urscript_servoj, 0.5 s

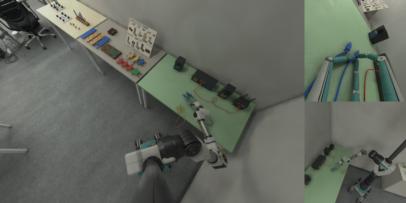R joints -37 35 23 111 56 -18 44, 457 -550 11, 90 0 -43, 22 -87 45, 9, tips 0 -7 198, 14 8 199, -5 8 199. Torso joints 398. Base. Camera 41 -24 1099, 38 -11 -92, -28 -96 0
servoj([-0.6503, 0.6118, 0.3966, 1.9431, 0.9854, -0.3163, 0.7600])
rq_move(242)
set_thumb([0.000, -0.007, 0.198])
set_index([0.014, 0.008, 0.199])
set_middle([-0.005, 0.008, 0.199])
set_torso([0.398])
set_base([0.000, 0.000, 0.0000])

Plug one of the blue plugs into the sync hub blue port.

servoj([-0.6511, 0.6080, 0.4062, 1.9537, 0.9744, -0.3325, 0.7692])
rq_move(255)
set_thumb([0.000, -0.005, 0.198])
set_index([0.013, 0.008, 0.199])
set_middle([0.000, 0.001, 0.197])
set_base([0.000, 0.000, -0.0001])
